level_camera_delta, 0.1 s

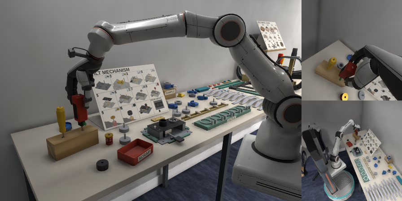R -283 279 829, -3 100 -4, -74 1 67, 61, tips 22 25 177, 34 108 178, 9 107 178, -14 58 93, -31 56 84. Base. Camera 476, 0 31 95, 100 -1 0

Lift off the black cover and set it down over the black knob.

R499485500500500500499t500500500i500500500m500500500r500500500l500500501 B500500500
